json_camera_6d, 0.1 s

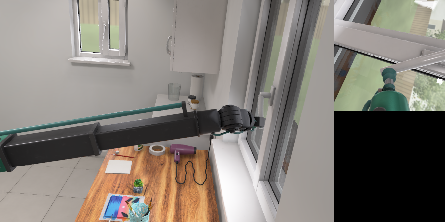R 327 46 996, 71 13 69, 6 -99 11, 40. Camera 1780, 5 -92 -38
{"arm": {"position": [0.327, 0.046, 0.996], "rotation": [-0.703, 0.036, 0.710, 0.065, -0.991, 0.115], "gripper": 0.040}}

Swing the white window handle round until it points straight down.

{"arm": {"position": [0.339, 0.049, 1.031], "rotation": [-0.703, -0.069, 0.708, 0.064, -0.997, -0.033], "gripper": 0.040}}
